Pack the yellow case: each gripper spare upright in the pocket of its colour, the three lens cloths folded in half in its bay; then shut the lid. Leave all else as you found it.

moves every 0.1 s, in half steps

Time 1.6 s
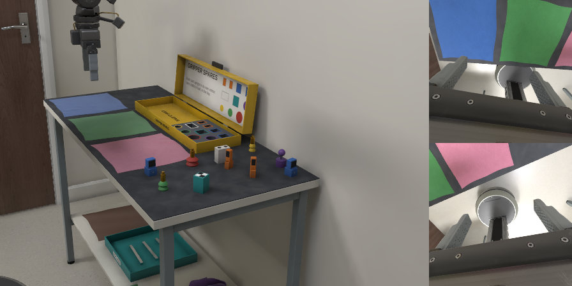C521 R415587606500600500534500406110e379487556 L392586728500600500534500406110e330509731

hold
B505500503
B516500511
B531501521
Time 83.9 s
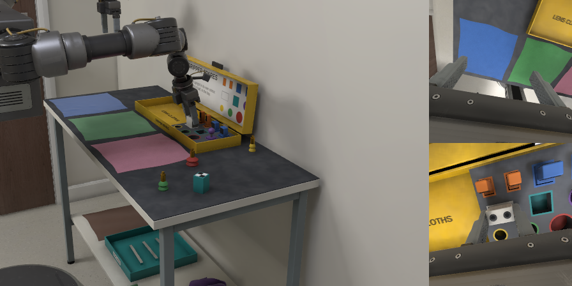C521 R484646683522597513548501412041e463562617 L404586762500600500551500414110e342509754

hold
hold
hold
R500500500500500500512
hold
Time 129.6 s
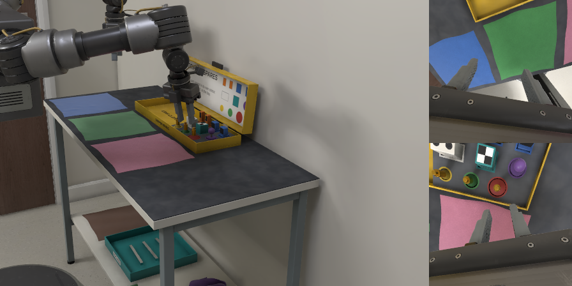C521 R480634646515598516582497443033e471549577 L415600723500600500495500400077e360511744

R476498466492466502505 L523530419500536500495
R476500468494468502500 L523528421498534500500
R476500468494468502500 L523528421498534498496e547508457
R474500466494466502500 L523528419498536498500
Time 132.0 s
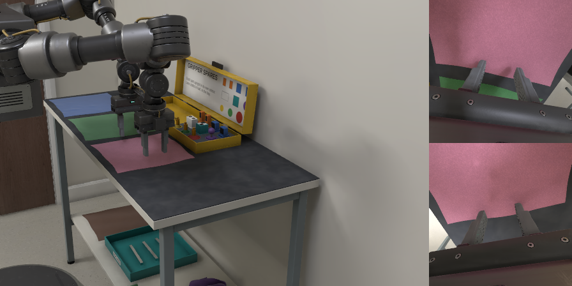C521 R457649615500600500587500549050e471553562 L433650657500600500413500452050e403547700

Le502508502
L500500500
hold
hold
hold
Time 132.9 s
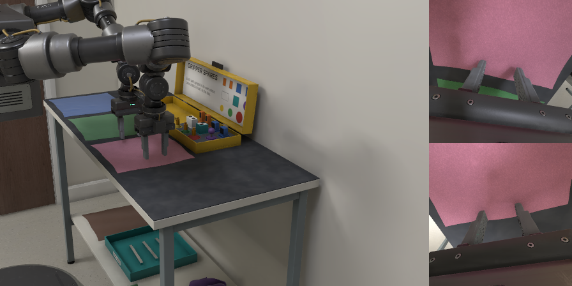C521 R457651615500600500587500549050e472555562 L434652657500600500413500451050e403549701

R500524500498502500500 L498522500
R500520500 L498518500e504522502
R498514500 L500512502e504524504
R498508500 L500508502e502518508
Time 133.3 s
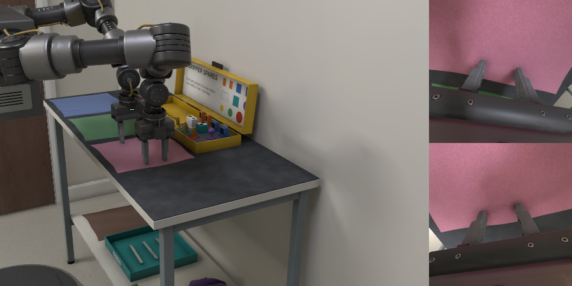C521 R457656614500600499588501548050e472558564 L433655657500600500413500452050e404553701

R500504500 Le502514504
R500506500 L500504500
hold
hold
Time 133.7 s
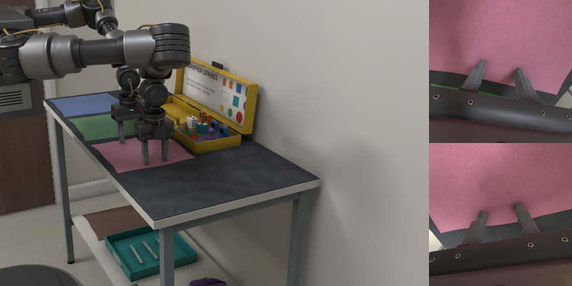C521 R457656614500600500588500548050e472558564 L433656657500600500413500451050e404555702

R500506500500500502492 L500504500500500500492
hold
hold
hold
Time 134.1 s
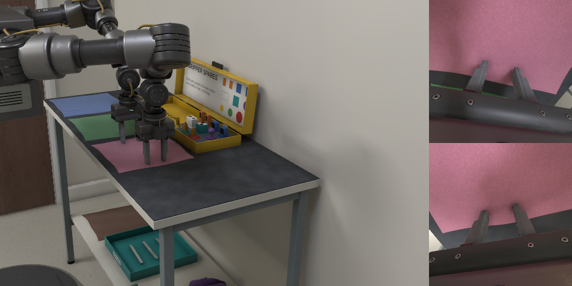C521 R457656615500600500588500548043e472558564 L433656657500600500413500451043e404555702

R498506500500500500493 L500504500500500500493
hold
R498506500500498502492 L502504502500500500492
hold
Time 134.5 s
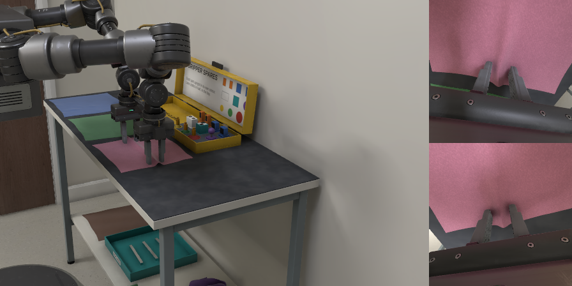C521 R457656615500600500588500548029e472558564 L433656657500600500413500452029e404555702

hold
R500506500
R500506500500500500492 L500504500500500500493
hold
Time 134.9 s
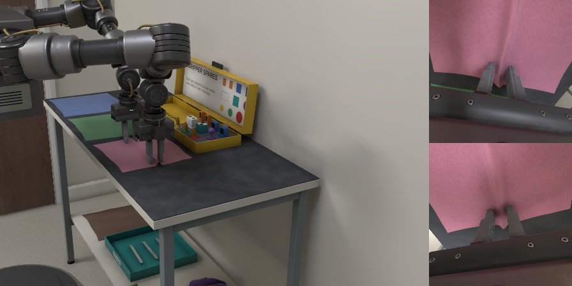C521 R457656615500600500588500548022e472558564 L433656657500600500413500451022e404555702

R500506500500500500492 L500504500500500500492
hold
hold
hold
R500506500500500502493 L502504502500500500493
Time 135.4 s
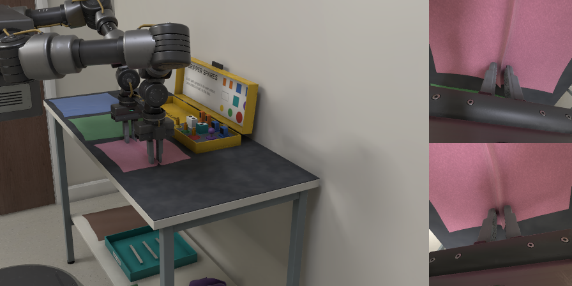C521 R457656615500600500588500548008e472558564 L433656657500600500413500451008e404555702

R500506500500500502493 L502504502500500500493
R500506500500500500495 L502504502500500500495
hold
hold
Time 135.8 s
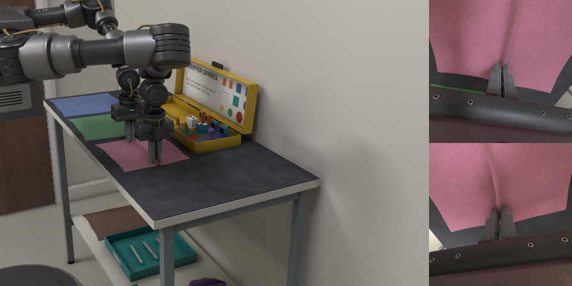C521 R457656615500600500588500548006e472558564 L433656657500600500413500451002e404555702

hold
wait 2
R500500500 L500498500
R500492500 L500490500
R500476500 L500476500
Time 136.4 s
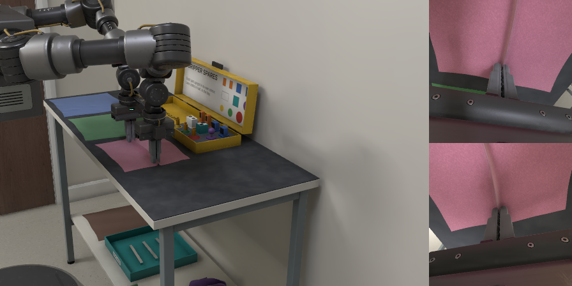C521 R457655615500600500588500548002e472558564 L433655657500600500413500451002e404554702

R500462500502500500500 L500462502
R498454500 L500454502
R498452500e493464490 L498452500500500502500
R500450500e490458493 L500448500
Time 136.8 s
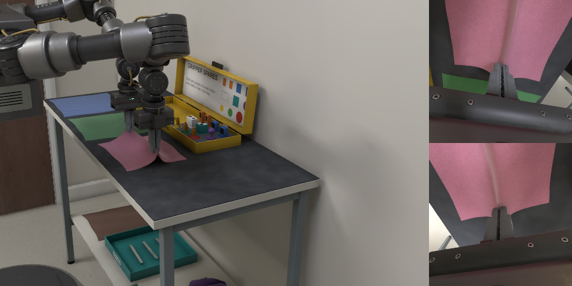C521 R457645615500600501588500548002e471552561 L433645657500600500413500451002e403549703

R502446502 L500446502
R498438502 L498440502
R498432504 L496434504e484448503
R498430506 L496430506
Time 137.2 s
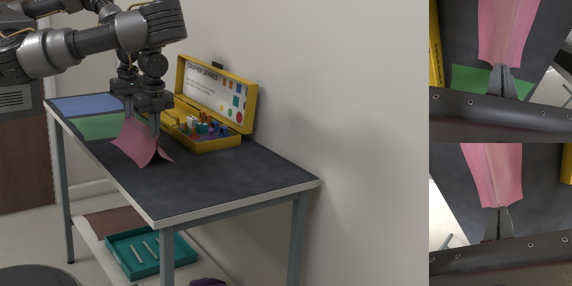C521 R457633615500600501588500548002e469543559 L433633658500600500413500451002e400540704

R496430508e480442499 L498430508
R493438518e477436513 L495438518
R490450531e482446527 L490450533502500498500
R487466551500500498500e491464548 L485466553
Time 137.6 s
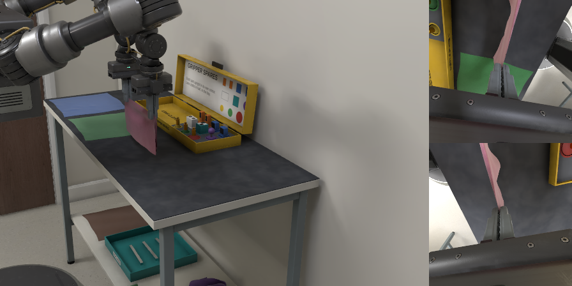C521 R455621620500600501588500548002e465532561 L432621662501600501413501452002e396530707

R484482569502500496500e498476566 L484482569502500496500
R481490581502500496500 L481492581502500496500
R479494583502500496500 L481494585502500496500
R479494583504500494500 L479494583502500496500
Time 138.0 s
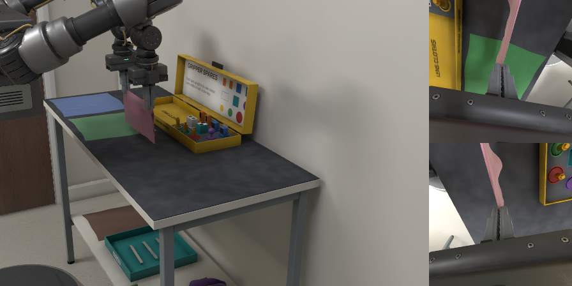C521 R452619636503600502587497548002e464528577 L428619678503600502413504452002e390527720

R479492583504500494500 L479492583504500496500
R479492583504500494500 L479492583504502496500e458488562
R479492583 L479492583504502496500e454488559
R479494583502502496500 L479494583502500496500e452490559
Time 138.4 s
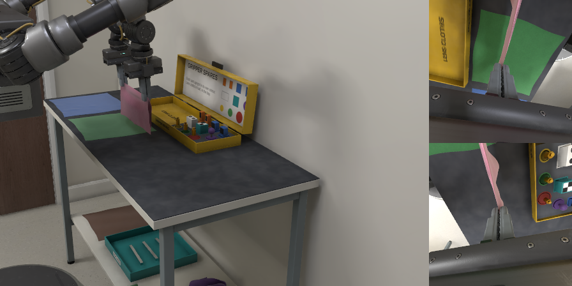C521 R447617652506600504587493548002e461526593 L424617695506600504412508453002e382525733

R479492583502502494500 L479494583502500496500
R479492583504500494500e469490576 L479494583502500494500
R479494581504500494500 L481492583504500494500
R481494579504500494500 L483492581504500494500
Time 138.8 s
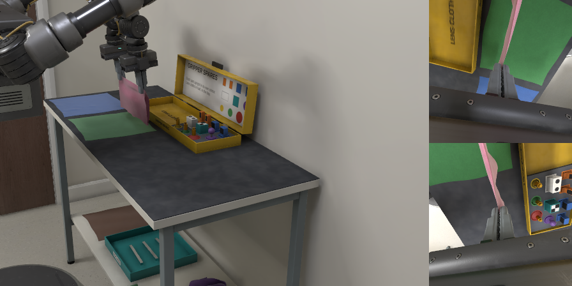C521 R443616669510599506587489547002e455525609 L420616712510599506413512453002e372524745

R489494575504500494500 L491494578504500494500
R508496569504500492500 L508498571504500494500
R526498560504500492500 L526500560504500492500
R547500549507500490500 L547500549507500488500e498504504
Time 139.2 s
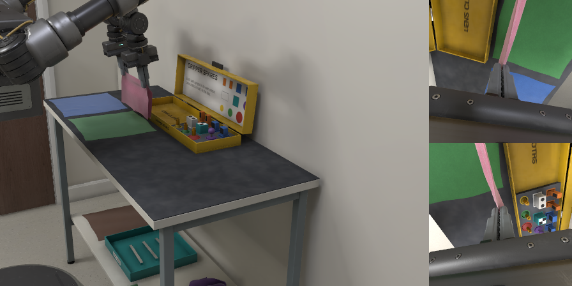C521 R446615683515599508587483547002e450526620 L422615726515599508413517453002e365526752

R560502542507500488500 L559500544509500487500
R566502540509500487500e491506517 L566500540509500487500
R566502540509500487500 L564502540507500488500
R564500542507500486500 L564502542507500486500
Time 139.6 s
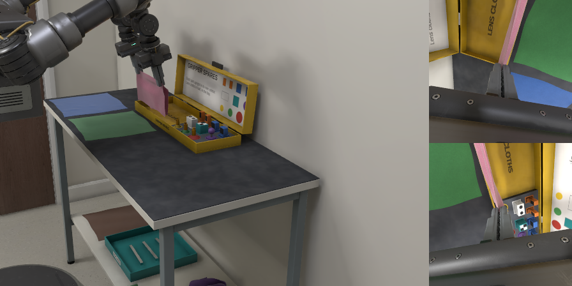C521 R459616691523596513585474546002e448528624 L435616734523596513415526454002e367528751

R566502542507500486500 L566502542507500486500
R566502540507500486500 L566502540507500486500
R564502538507500486500 L564502538507500486500e519512491
R562502538507500486500 L560502538507500486500
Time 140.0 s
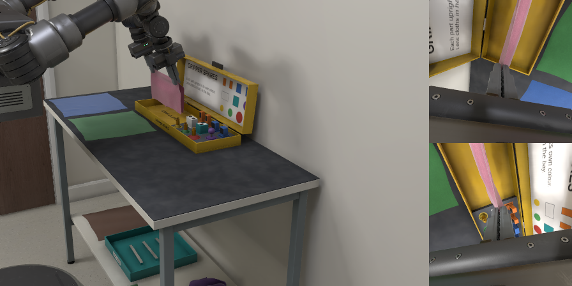C521 R472616699531593517582464545002e447531628 L448616742532593517418536456002e371531750

R556500536507500488500 L556500536507500488500
R542500527507500490500 L542500527507500490500
R527500518 L527500518
R514500507502500496500 L512500507502500496500
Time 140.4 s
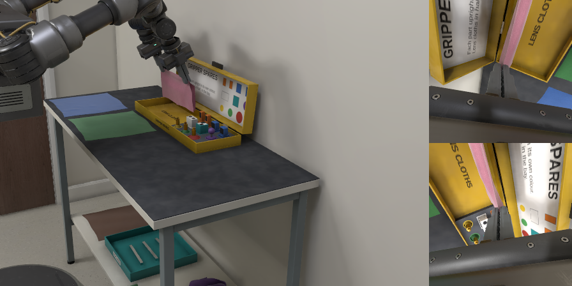C521 R480616704536591520580459543002e446535632 L456616747536591520420542457002e374534748

L504498502
hold
hold
hold
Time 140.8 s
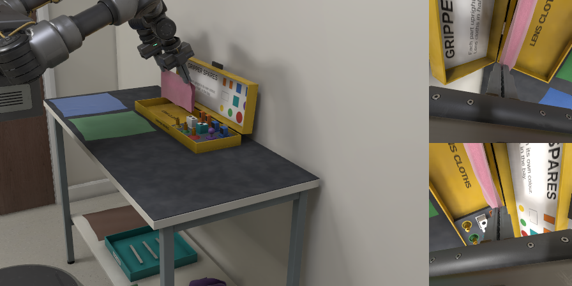C521 R480616704537591521580458543002e446535632 L457616748537591520420542457002e374534748

hold
hold
hold
hold
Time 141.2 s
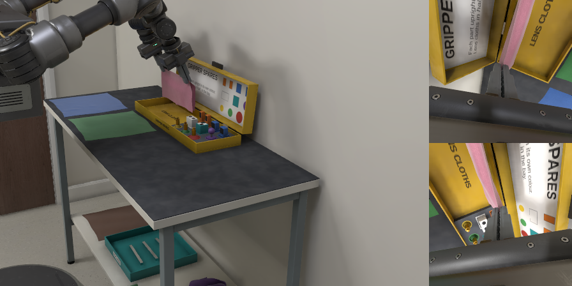C521 R480616704537591521580458543002e446535632 L456616747537591520420542457002e374534748

hold
hold
hold
hold
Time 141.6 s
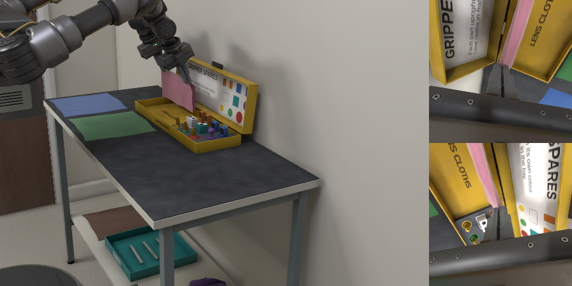C521 R480616704537591521580458543002e446535632 L456616747537591520420542457002e374534748

hold
hold
hold
hold
R506504502 L506504502
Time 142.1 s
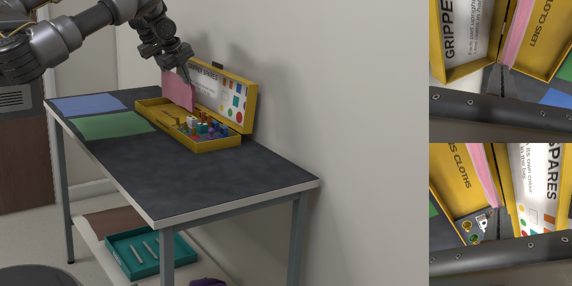C521 R480616704537591521580458543002e446535632 L457616748537591520420542457002e374534748

R514512507 L514512505
R523520509 L524520507
R531526512 L531526510
R531528514500500498500 L531530512
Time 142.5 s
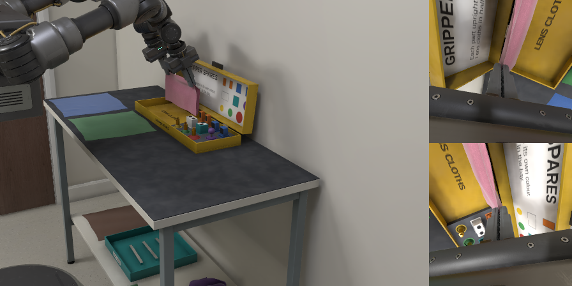C521 R484620706536591520580458543002e446539634 L461620749537591520420542457002e378537747

R525530512 L525528510
R514528507 L514528505
R504528502 L504526502
R496526498 L496526498500500498500
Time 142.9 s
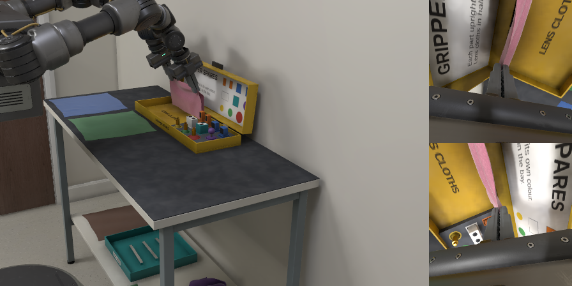C521 R488626708537591520580458543002e447545637 L464626750537591520420542457002e381542745

R488524493500500498500 L490524493
R483520491 L483522489500500498500
R479518489502500498500 L477520489e487500513
R477520487502500496500 L475520488500500496500e487498513
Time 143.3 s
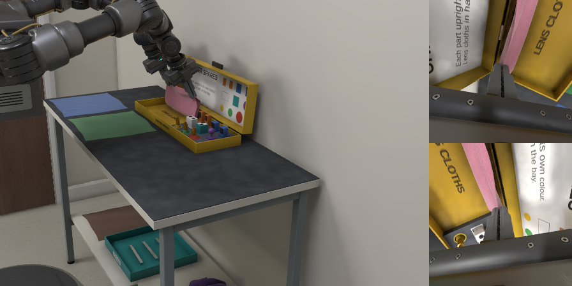C521 R484631706538590521579456543002e448546635 L461631748538590521421544457002e380544748

R475522486502500496500 L475522486502500496500e487504515
R475524486502500496500 L475524486502500496500e489508515
R475524486 L475524486502500496500
R475526486502500498500 L477526487
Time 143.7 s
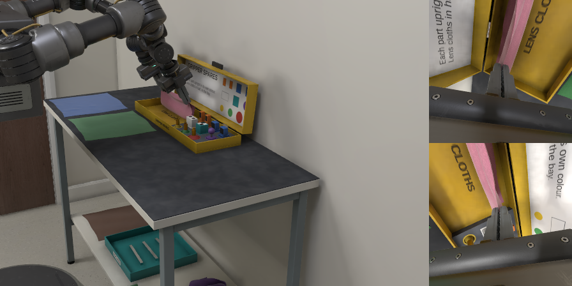C521 R479636703541589522578454542002e450547633 L456636746541589522422546458002e377545751

R477526487502500496500 L477526487502500496500
R477528487 L477526489
R477528489500500496500 L477526489502500496500
R477526489502500496500 L477528489
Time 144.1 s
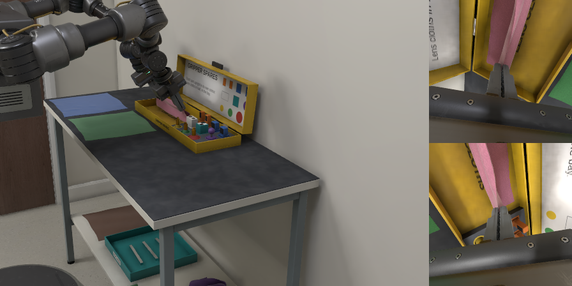C521 R474641701543587523577451542002e451549633 L451641743543587523423549459002e376548753

R477526489 L477528489502500498500
R479528487 L479526489
R481526489e498508506 L481526489500500498500
R483526489 L481526489
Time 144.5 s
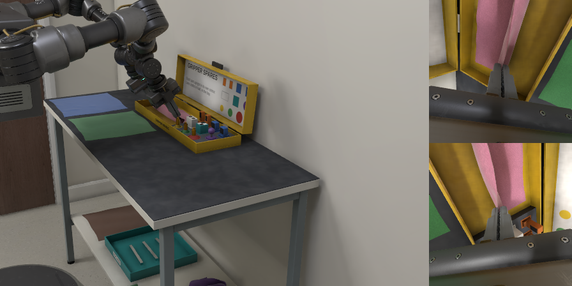C521 R470647698544587524576450541002e452552633 L447647741544587524424550459002e375551755

R481524491 L481524491
R484520493 L486518493
R490514493 L490514493
R494508496 L494508496
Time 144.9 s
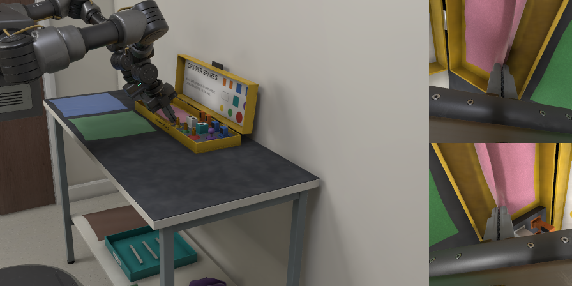C521 R467651697544587524576450541002e452554633 L444651739544587523424550459002e375554756

hold
hold
hold
R500496500502500496500 L500496500502500498500
R500494500504500492500 L500494500504500494500
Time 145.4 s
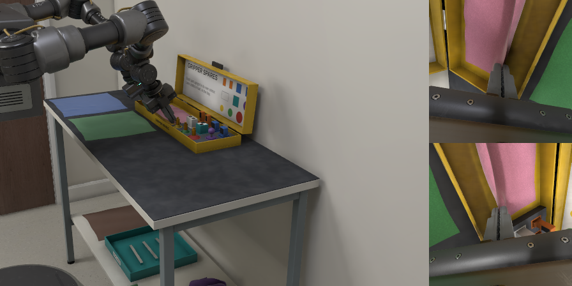C521 R467650697545586525576449541002e452554633 L444650740545586524424551459002e375554756

R498488500505502488500 L498490498507500488500e491510509
R498484498507502484500 L498486498509500485500e487512513
R496482498509500483500 L496482500509500483500e489510511
R494484498509500483500 L496484498509500483500
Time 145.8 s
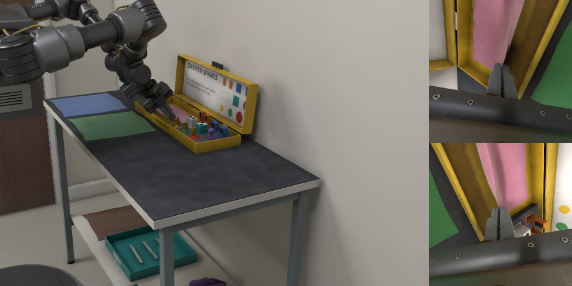C521 R466647697554579529570439538002e450553635 L443648739553579529430561462002e373555758

R494488496509500483500 L494486496509500483500
R494488496509500483500e493508510 L492488496509500485500
R492492498509500487500e500514504 L492492496507500488500
R494494498507500490500e502516502 L496494498507500490500
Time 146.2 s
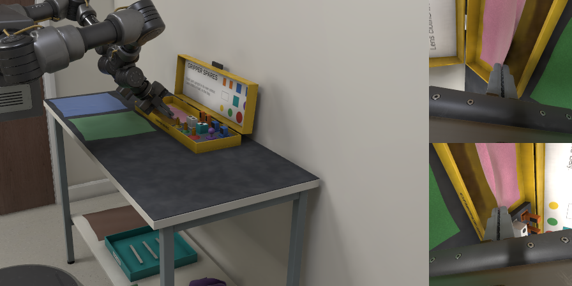C521 R465645696561571533563430534002e449554636 L442645738561572533437569466002e372556758

L498498498
hold
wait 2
R498500500500500500516 L500498500500500500516
hold
